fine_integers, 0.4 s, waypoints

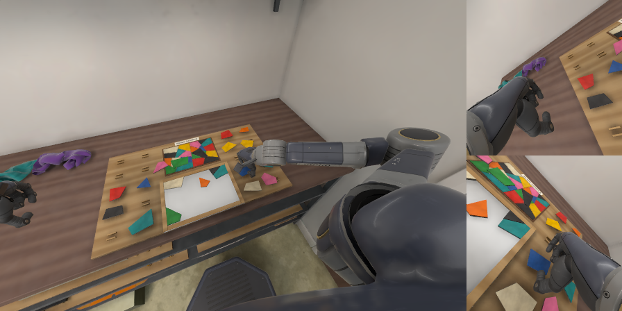R 453 -206 876, 0 -1 -100, 99 14 0, 28, tips 17 17 107, 16 76 108, 6 43 74, -10 40 66, -22 39 59. L 432 416 1010, -1 0 -100, -98 -19 1, 18, tips 16 -23 106, 17 -70 107, 6 -44 74, -10 -40 66, -21 -39 60. Base. Camera 106 -26 1415, 61 -22 -76, -34 -94 0
45275,-20591,87594,20456,23668,-125,2759,1650,1724,10658,1629,7634,10783,619,4332,7428,-970,4013,6628,-2164,3898,5915,43186,41638,100967,24243,-19919,-60,1835,1635,-2345,10593,1716,-6985,10724,642,-4375,7390,-980,-4008,6606,-2147,-3906,5951,0,0,0

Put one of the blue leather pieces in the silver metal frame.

45198,-20543,85221,20455,23668,-123,2742,1559,1764,10653,1625,7616,10778,616,4356,7382,-971,4016,6644,-2146,3899,5918,43189,41617,100974,24241,-19917,-56,1781,1626,-2293,10593,1718,-6991,10720,639,-4371,7347,-984,-4011,6558,-2125,-3908,5960,-1,0,5
